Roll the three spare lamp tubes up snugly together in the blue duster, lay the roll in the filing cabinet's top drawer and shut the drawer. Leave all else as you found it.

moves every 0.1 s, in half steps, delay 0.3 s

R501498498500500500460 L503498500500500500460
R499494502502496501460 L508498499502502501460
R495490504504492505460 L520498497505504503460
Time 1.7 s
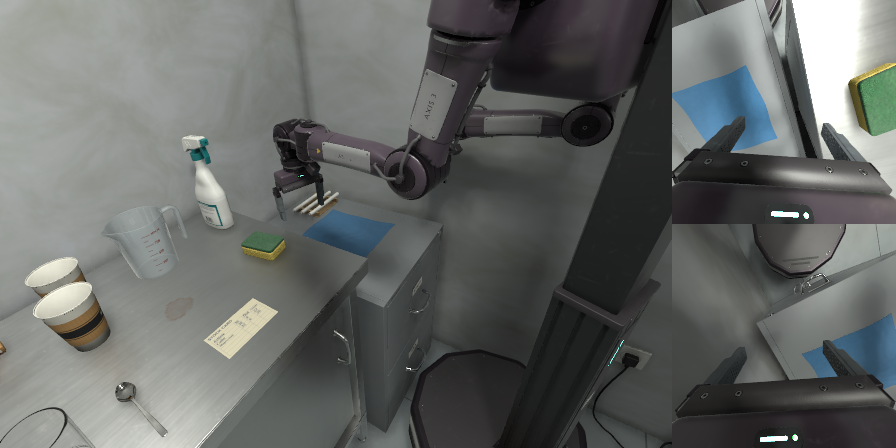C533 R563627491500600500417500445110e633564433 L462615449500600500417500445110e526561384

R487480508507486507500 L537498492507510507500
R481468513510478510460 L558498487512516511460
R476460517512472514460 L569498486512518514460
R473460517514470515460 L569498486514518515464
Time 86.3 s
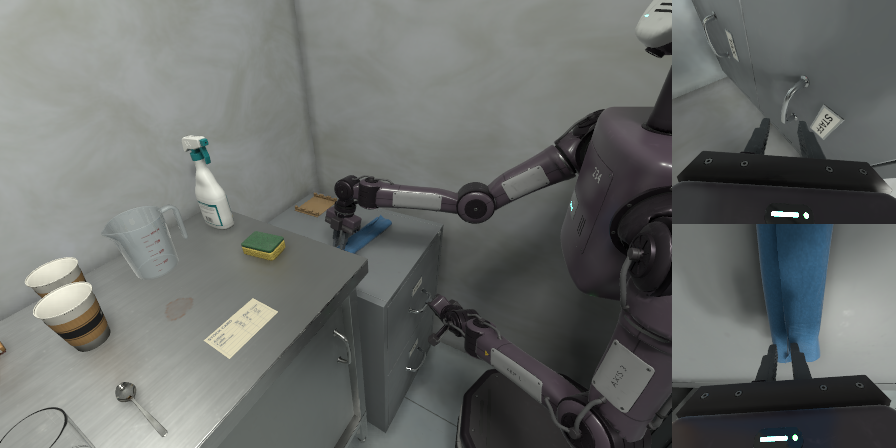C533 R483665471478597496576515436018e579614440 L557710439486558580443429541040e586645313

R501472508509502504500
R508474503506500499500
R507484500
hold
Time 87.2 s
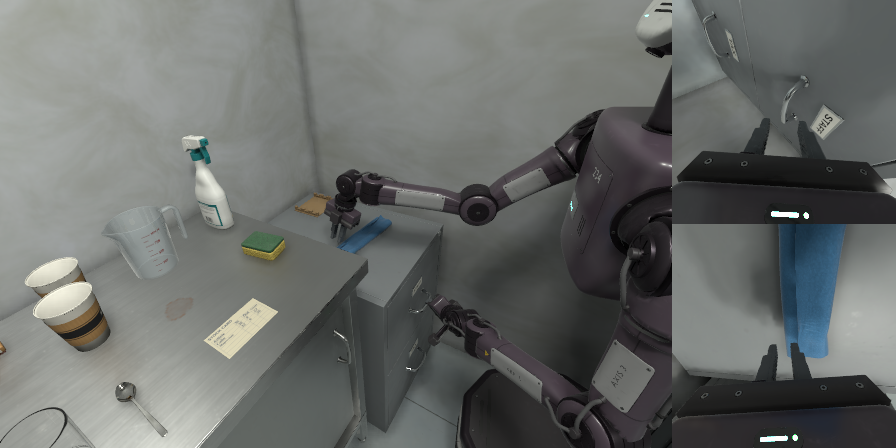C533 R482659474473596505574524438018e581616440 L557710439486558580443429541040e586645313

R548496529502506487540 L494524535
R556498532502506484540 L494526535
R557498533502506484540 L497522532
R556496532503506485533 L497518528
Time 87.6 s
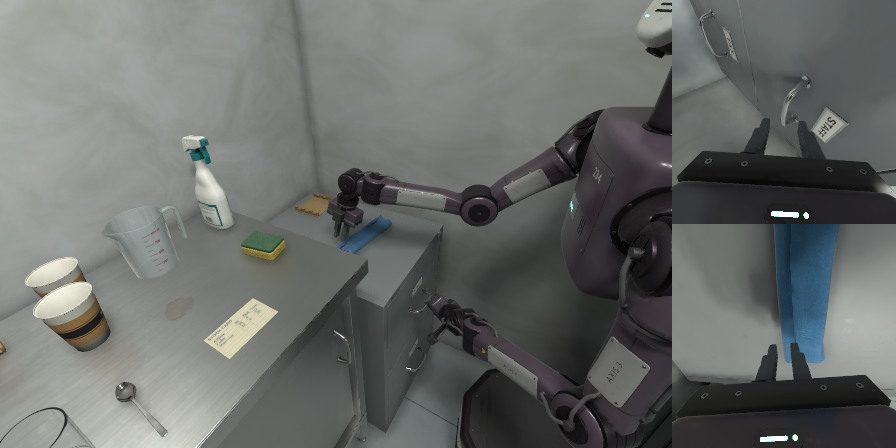C533 R487659477478597506574521436031e584618443 L556713443486558580443429541040e585645320

R552496530503504485500 L497516522
R539498521501504488500 L497510515
R523498512502502494500 L500506510500500500460
R512498504 L499504504
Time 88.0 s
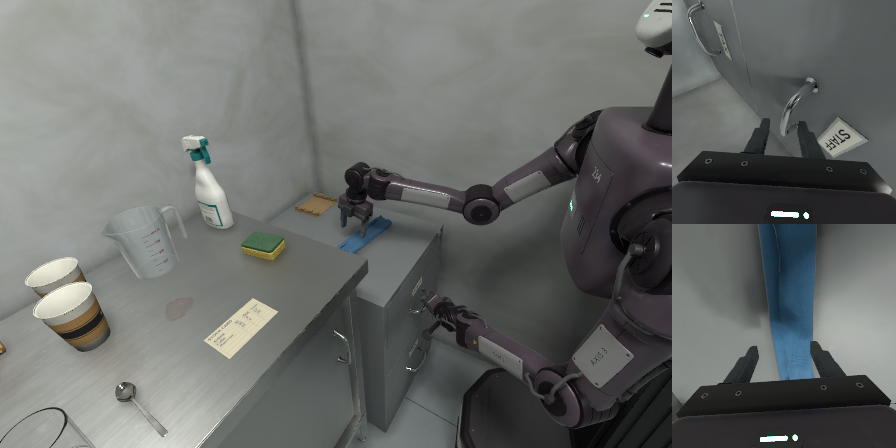C533 R498659484488599508573514433081e587620447 L555718449486558580443429541040e584645327

R504498501501500498500 L499500504
hold
hold
hold
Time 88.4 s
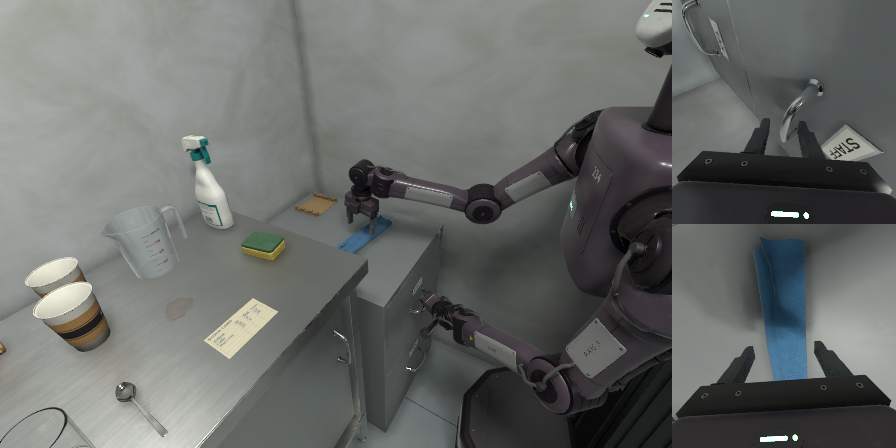C533 R504659488494599510573511432085e589622450 L554720452486558580443429541035e583644332

hold
hold
R501504498497500498500 L505500493
R501514498492500497500 L511500491
R501526498489500495500 L527500480
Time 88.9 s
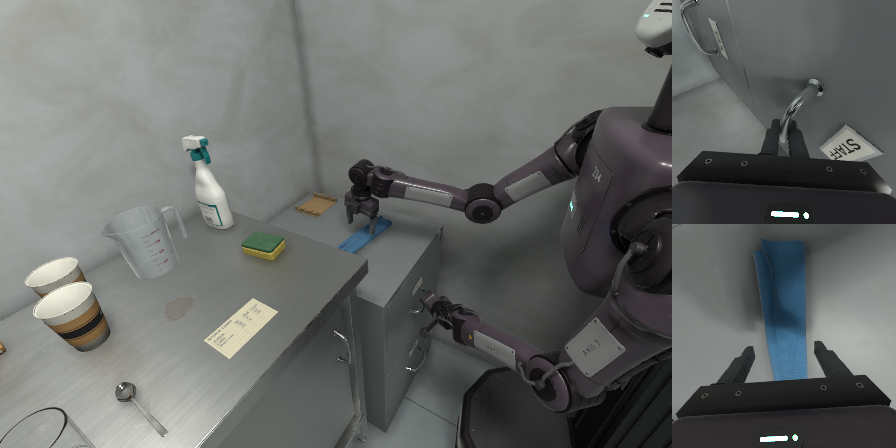C533 R504659488494599510573511432085e589621450 L554720453486558580443429541012e583644332

R504536498487498494500 L543500467
R505534493490498493500 L564500452
R505528493493500495500 L577500444
R502522497495500497500 L578500443501502498500
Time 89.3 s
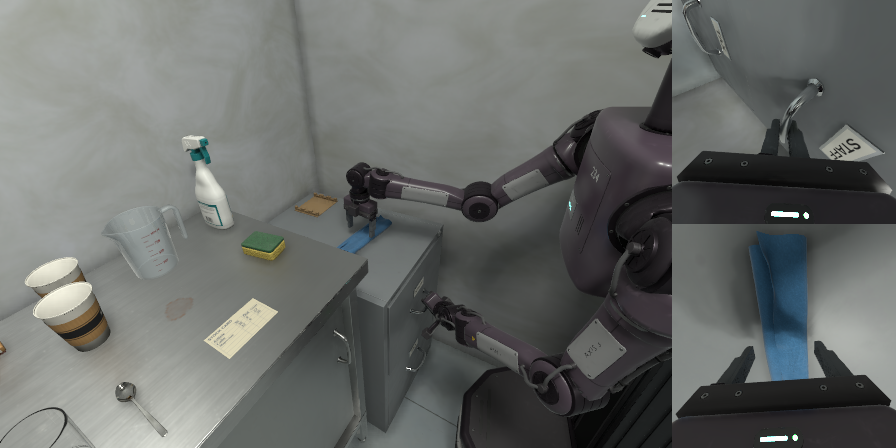C533 R503664489498600503573503432085e587620450 L556720451485558580443429541012e584645331

R501514498497500498496 L576500446
R501508498 L573500446
L574500445
R502500497 L575500443
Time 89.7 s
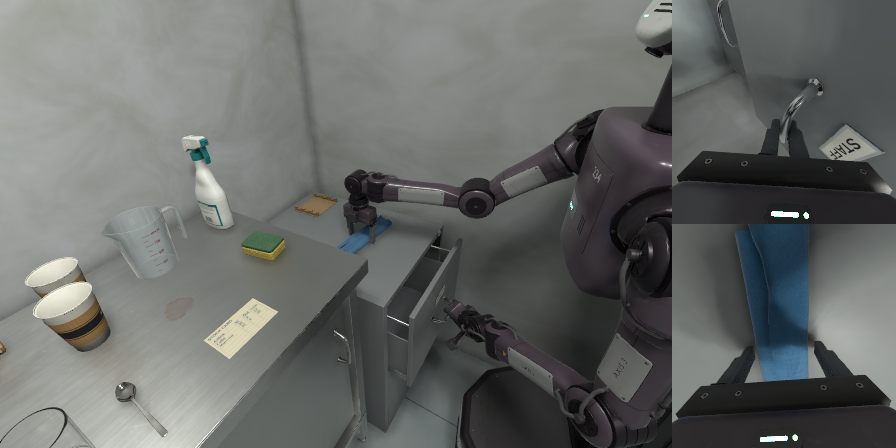C533 R504671488502600498574497432085e585616450 L573720440485558580443429541012e593646318

R502498497500500500496 L574500445
L574500445
R501498498501500498496 L574500445
L574500445
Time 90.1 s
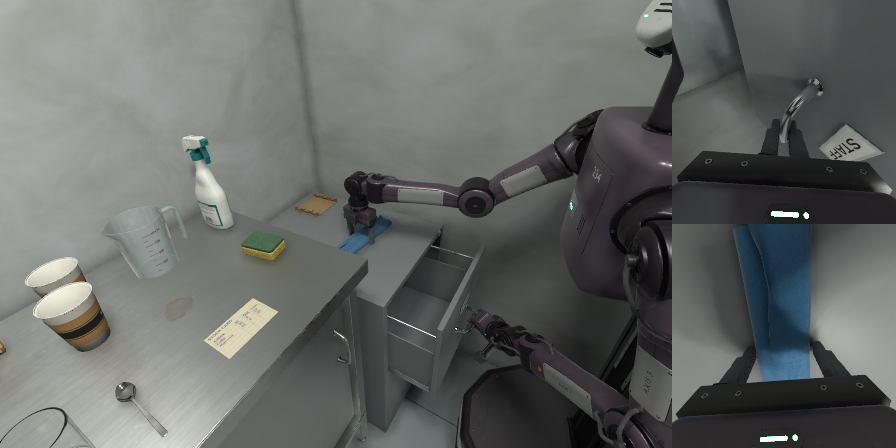C533 R504672488502600497573497432077e584616450 L589720428485558580443429541012e601644307

R501498498502500501496 L570502447
L553502459
R502498497500500500496 L537502472
L518502486
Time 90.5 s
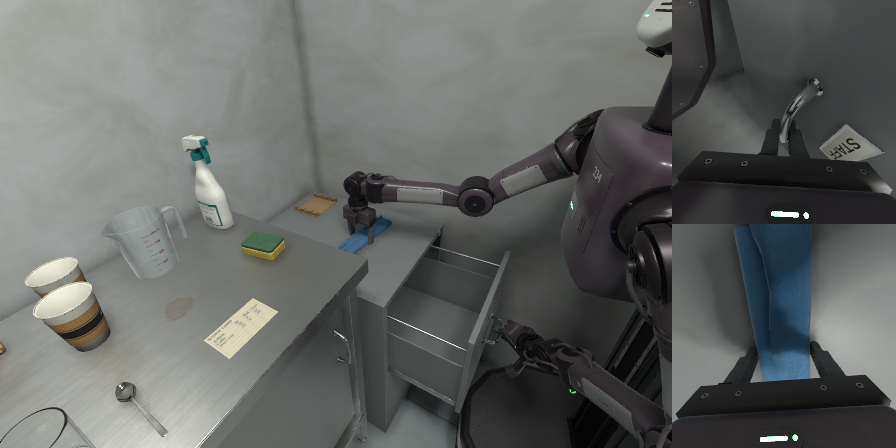C533 R504672488503600498573496432069e584615450 L605720417485558580443429541012e608640298

R501498498500500500496
hold
R501498498500500500496
hold
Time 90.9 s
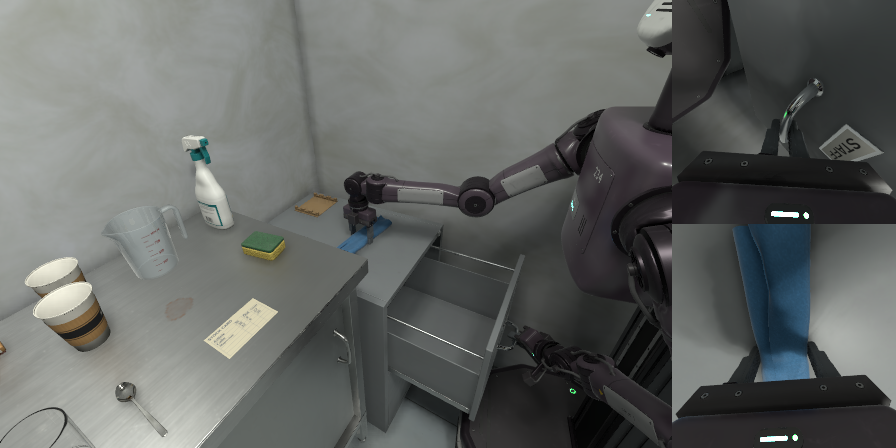C533 R504672488503600498573497432061e584615450 L611720412485558580443429541012e612638294

R501496498500500500496
R501496498500500500508
R501498498
hold
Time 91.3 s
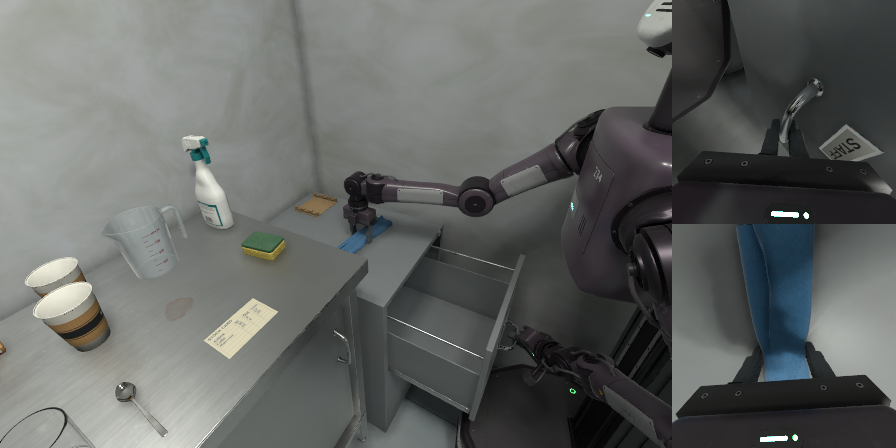C533 R504672488503600498573496432054e584615450 L611720412485558580443429541012e612638294

hold
hold
R501492498
R502488497500500500496
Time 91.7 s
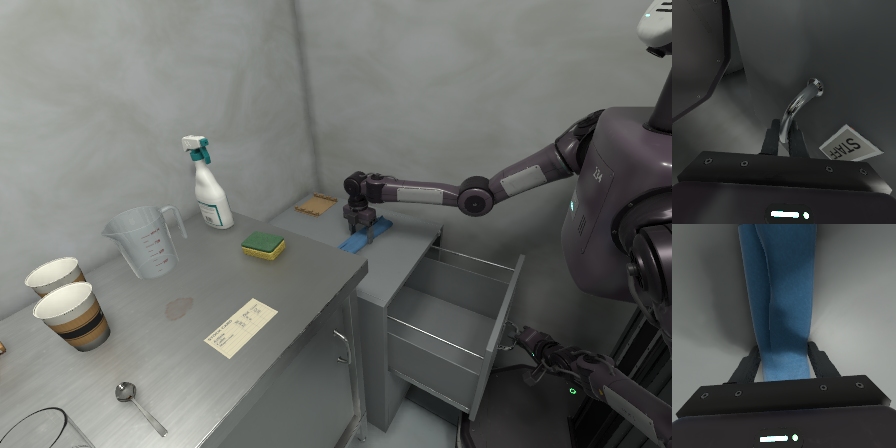C533 R504672488503600498573496432065e584615450 L611720412485558580443429541012e612638294

R501490498
R503496500
hold
R501498498502500501496
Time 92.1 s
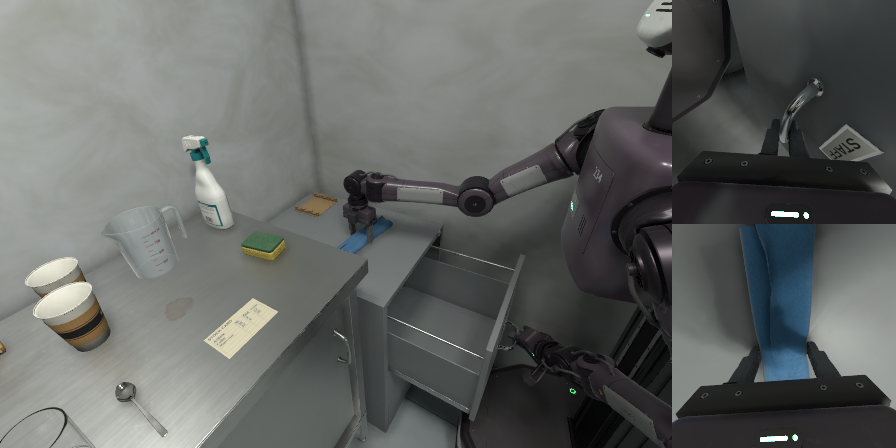C533 R504670488503600497573496432065e584615450 L611720412485558580443429541012e612638294

R501496498
R502496497500500500496
hold
R501498498500500500496
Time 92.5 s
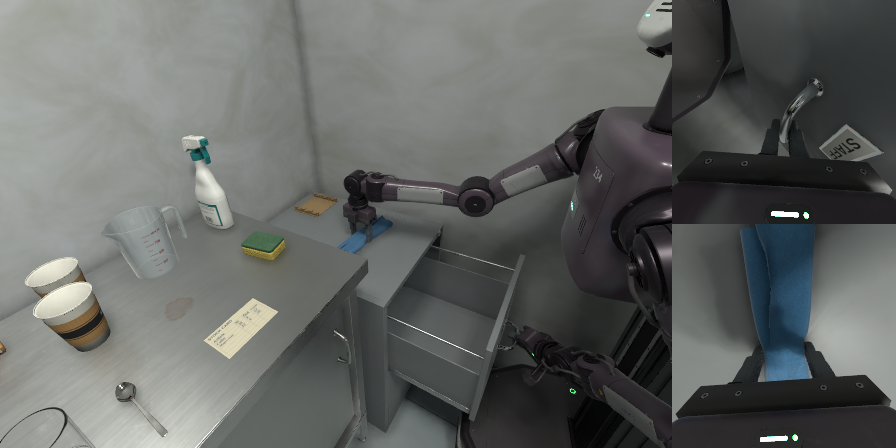C533 R504670488502600498573497432057e584615450 L611720412485558580443429541012e612638294

hold
R501500498500500500496
hold
R501498498500500500496
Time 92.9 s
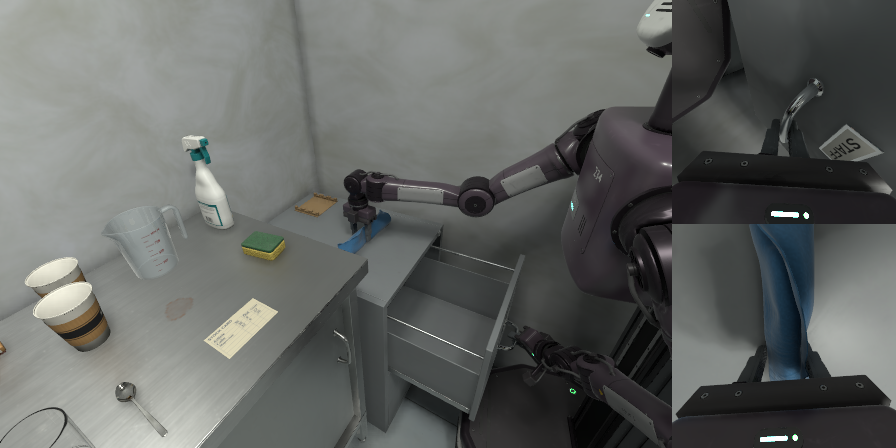C533 R504670488503600498573497432050e584615450 L611720412485558580443429541012e612638294

hold
R501498498500500500496
hold
R504498498500500500496
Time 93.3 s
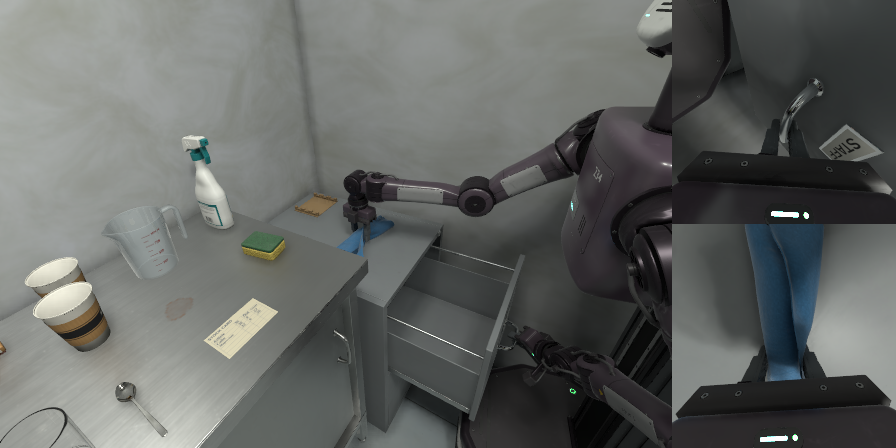C533 R504670488503600498573496432042e584615450 L611720412485558580443429541012e612638294

hold
R501498498500500500496
hold
R501498498502500501496
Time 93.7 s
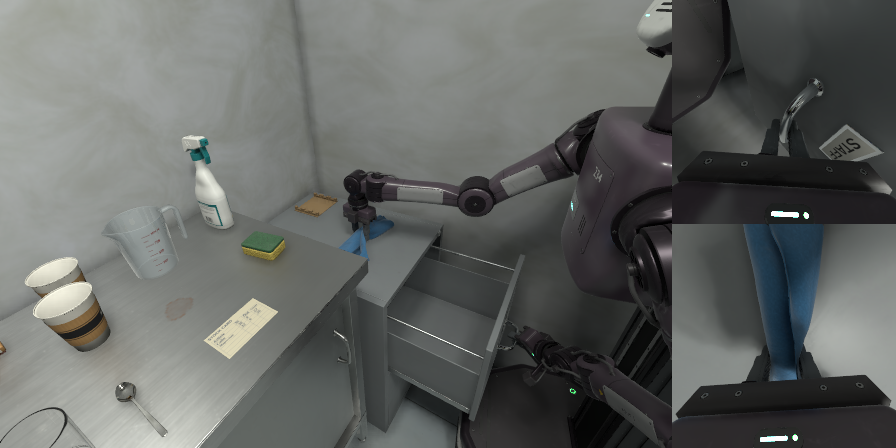C533 R504670488503600497573496432034e584615450 L611720412485558580443429541012e612638294

hold
R503498500500500500496
hold
R501498498500500500496
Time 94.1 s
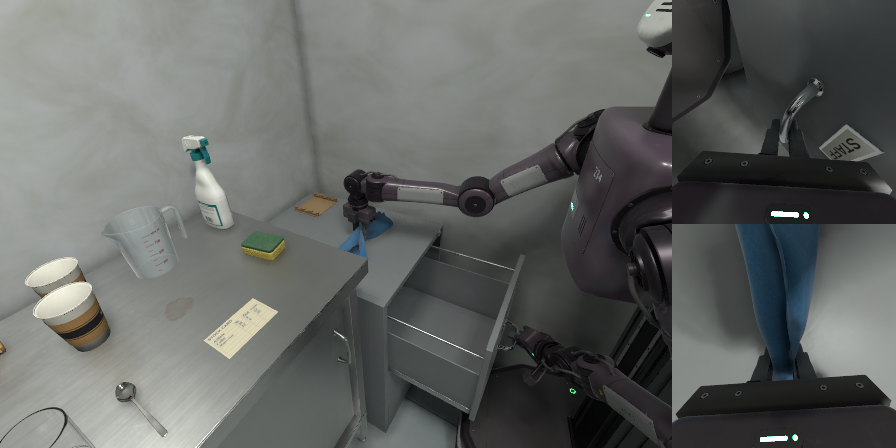C533 R504670488502600498573497432027e584615450 L611720412485558580443429541012e612638294

hold
R501500498500500500496
hold
R502500497500500500496
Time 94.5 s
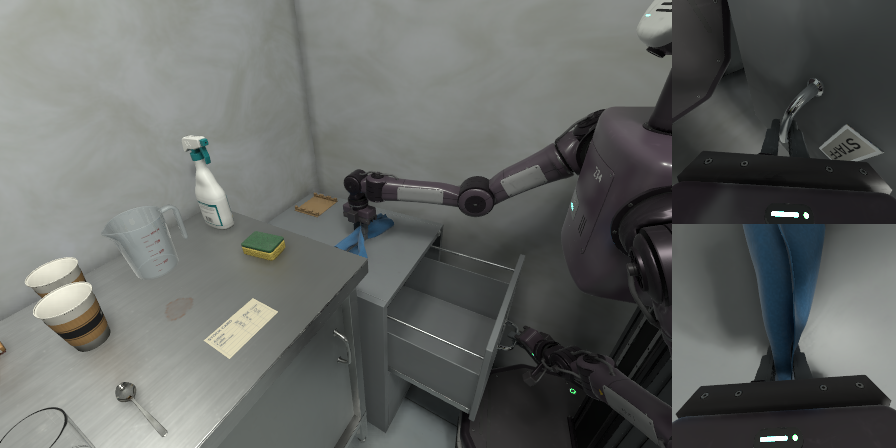C533 R504670488503600498573496432020e584615450 L611720412485558580443429541012e612638294

hold
R501502498
R501504498
R501508498
hold
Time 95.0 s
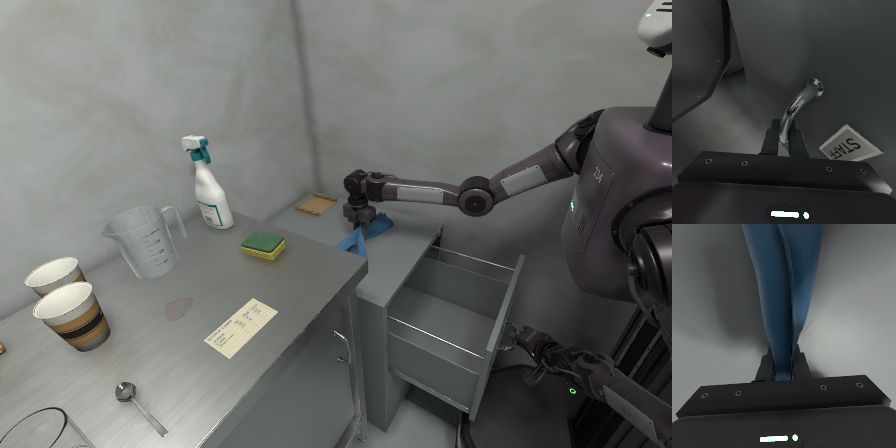C533 R504670488503600498573496432019e584615450 L611720412485558580443429541012e612638294

R504510498
hold
hold
hold
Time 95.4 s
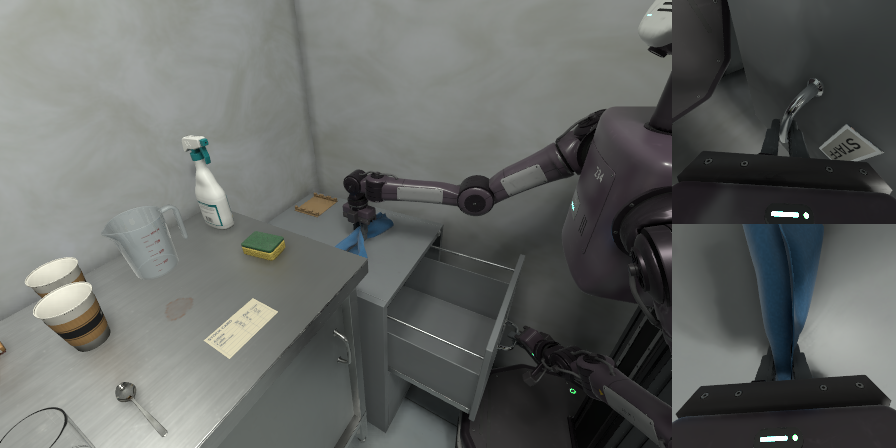C533 R503670488502600498573497432019e583615450 L611720412485558580443429541012e612638294

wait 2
R504508498503500502500
R504506498507500507500
R503504500511500513500
R503502500516500516500
R503500500519500518500
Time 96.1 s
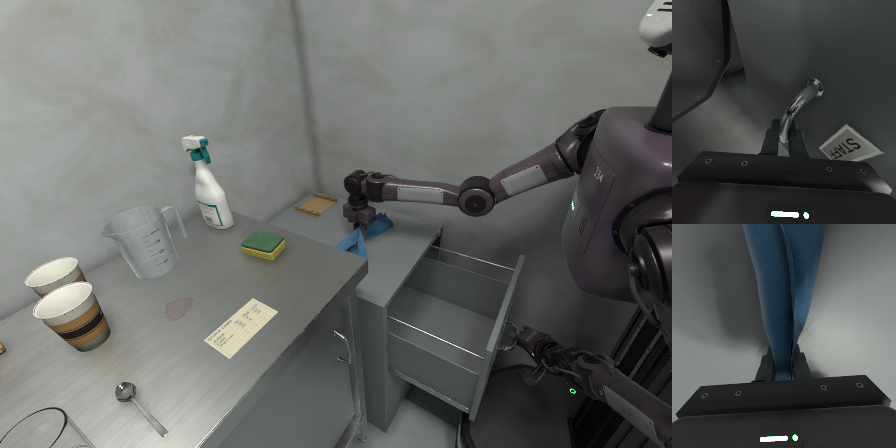C533 R503671488501600498573498432019e584616450 L611720412485558580443429541012e612638294

R504498498519500518500
R503496500514500515500
R503496500507500510515
R502496497504500505500
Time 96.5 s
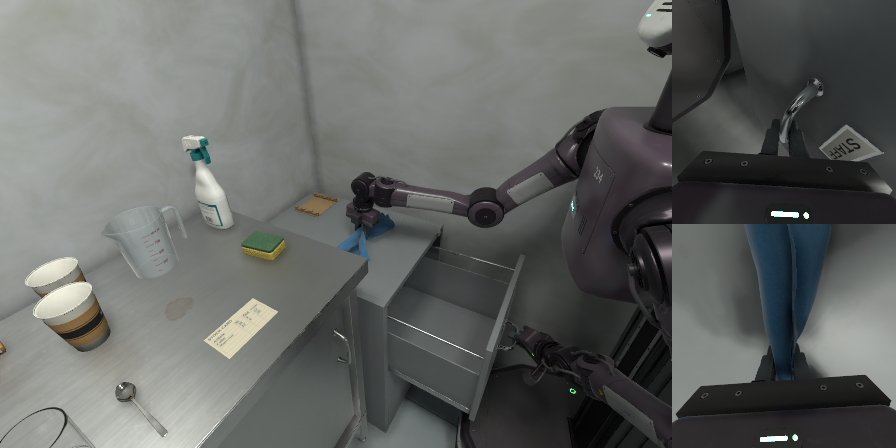C533 R504670488488599511573516433019e594627447 L611720412485558580443429541012e612638294

R502498497
R505498496
R506498495500500497527
R507496493496500495500
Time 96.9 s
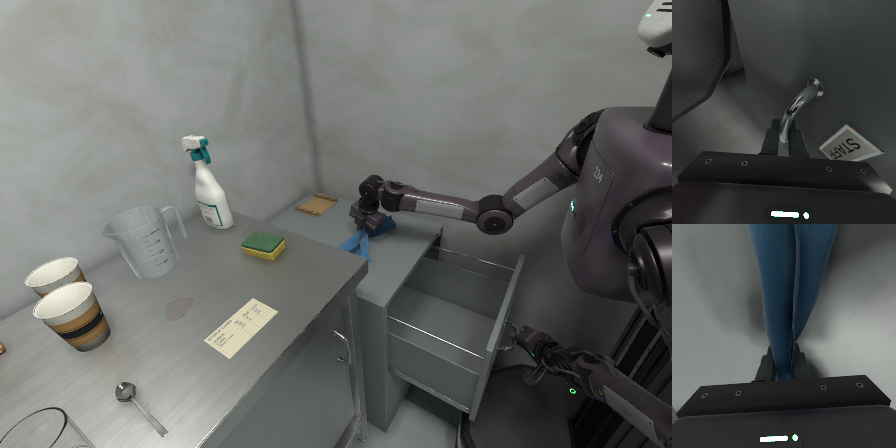C533 R504670488482597516571524434019e597629446 L611720412485558580443429541012e612638294

R509496491495500494500
R509498491493500493500
R509498491491500491518
R509498491490500490500
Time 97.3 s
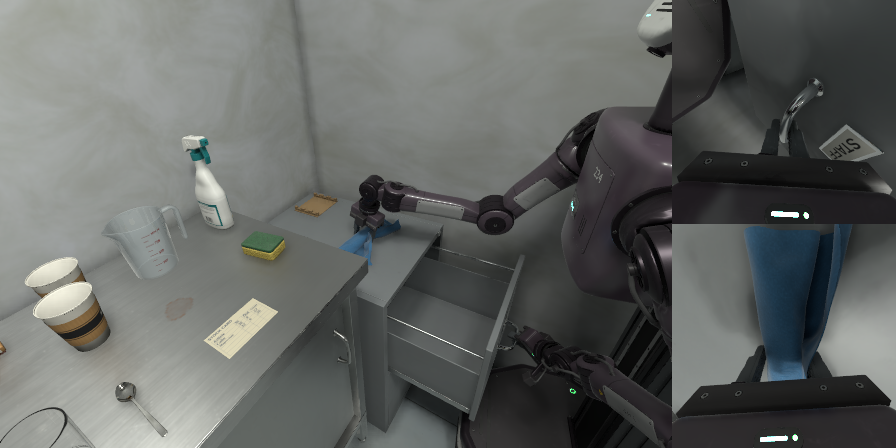C533 R505670487484598515572522434052e597629446 L611720412485558580443429541012e612638294

R510500490490500490500
R509500491491500491500
R509500491493500493500
R507500493495500494500
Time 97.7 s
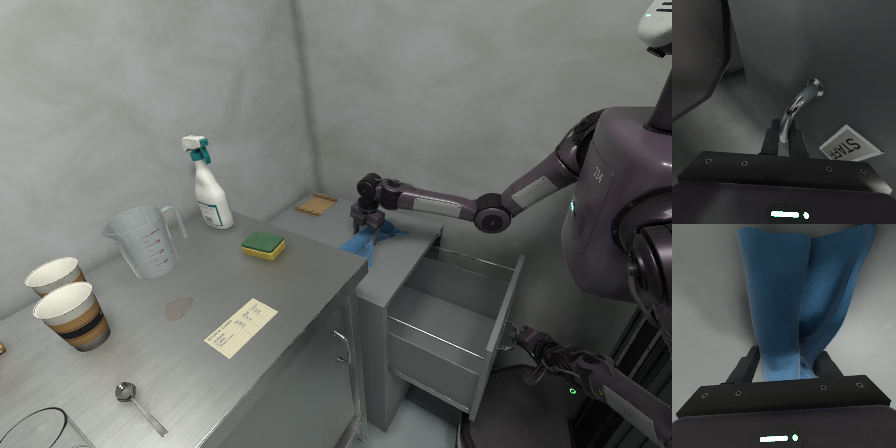C533 R507670485490599509573513433070e594627446 L611720412485558580443429541012e612638294

R505498496498500496500
R502498497500500497500
hold
R501498498
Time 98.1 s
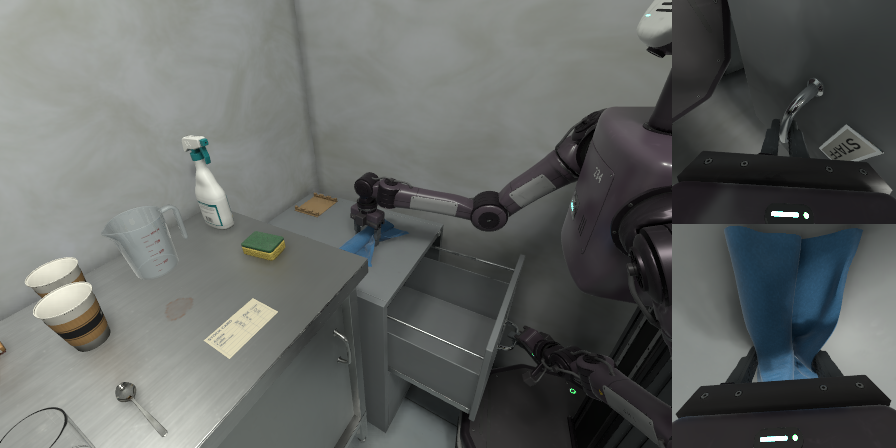C533 R508670484496600503573505432070e592626446 L611720412485558580443429541012e612638294

hold
R503496500500500500508
R503490500500500503500
R504478498502500504500
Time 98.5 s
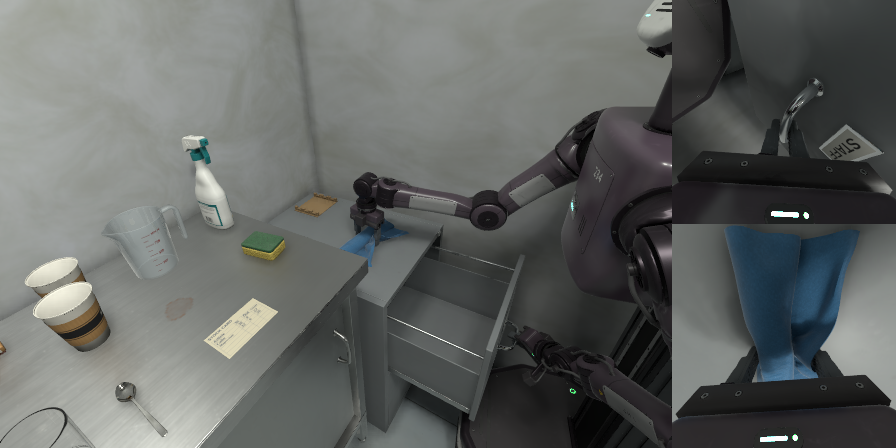C533 R508670484498600503574503432070e592625447 L611720412485558580443429541012e612638294

R510458490505500506500
R520442485509500509496
R541454490507502507500e539526511
R559474500507506505500e551528514
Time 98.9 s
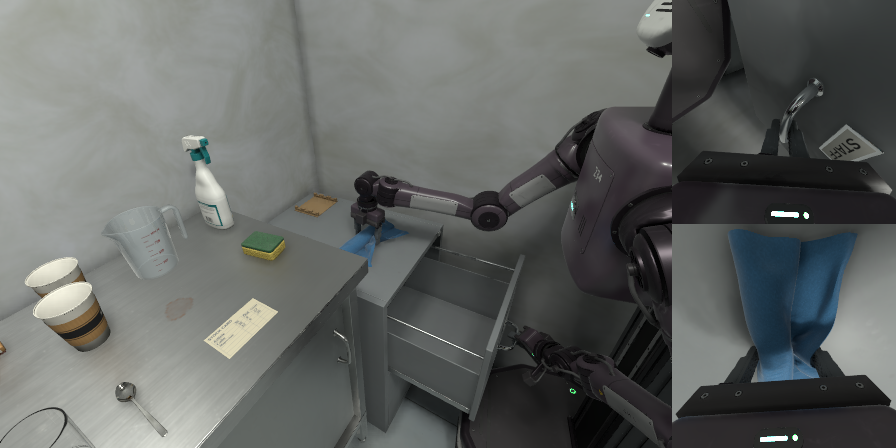C533 R509668484496600503573505432078e593626447 L611720412485558580443429541012e612638294

R571496511503508502500
R578508521502510501496
R579512524502510501500
R574512521502508501496
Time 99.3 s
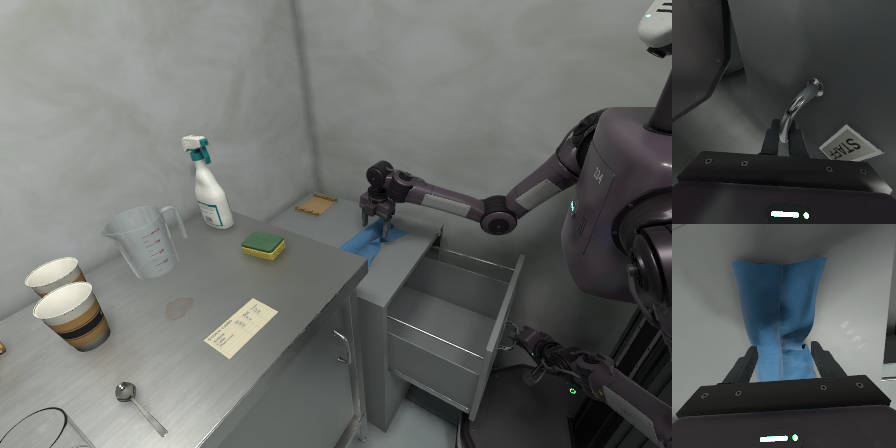C533 R517659482491599509572513431074e602632448 L611720412486558580443429541012e612638294

R557508516502508501500
R536504508502506501496
R517502504
R504500501501500498496
